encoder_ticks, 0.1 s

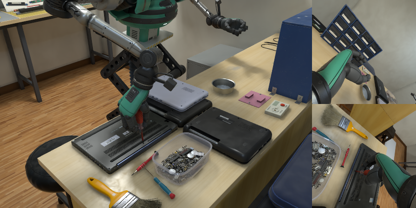R joints 29 101 -44 106 -101 82 -56, 335 -531 84, 1 30 -95, -38 -88 -28, 10, tips 15 33 124, 24 58 125, 6 56 125, -10 44 56, -22 42 50. L joints -66 59 31 137 41 22 95, 363 212 207, 37 -93 -2, -93 -36 -3, 42, tips 15 -18 124, 23 -75 126, 6 -75 125, -10 -40 66, -21 -39 60. Torso joints 229. Base. Camera 765 -1092 584, -47 72 -51, 84 54 -2
2377,3193,1548,3253,901,2976,1409,10,15,33,124,24,58,125,6,56,125,-10,44,56,-22,42,50,1299,2715,2399,3611,2513,2300,3127,42,15,-18,124,23,-75,126,6,-75,125,-10,-40,66,-21,-39,60,229,0,0,2048

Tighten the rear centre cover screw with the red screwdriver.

2378,3165,1560,3227,922,3019,1493,1,17,50,118,22,48,121,6,53,123,-10,44,56,-21,42,50,1301,2715,2398,3611,2514,2298,3126,42,15,-18,125,23,-75,126,6,-75,125,-10,-41,66,-21,-39,60,229,0,0,2048
